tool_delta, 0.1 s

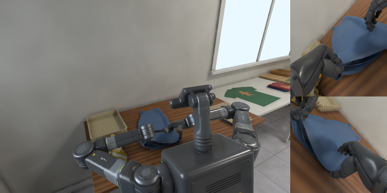R 168 658 797, -8 99 10, -60 -13 79, 73, tips 15 3 125, 21 90 126, 4 91 125, -13 91 121, -28 91 108. L -14 644 740, -2 98 17, 13 18 -98, 0, tips 17 -32 123, 21 -44 123, 5 -43 123, -13 -47 122, -28 -49 109. Base. Camera 701, -2 41 91, 100 5 0

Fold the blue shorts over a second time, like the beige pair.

R493494499502501490499t500500500i500501500m500499500r500500500l500501500 L500500500t504463481i497520488m501508495r500499500l500499500
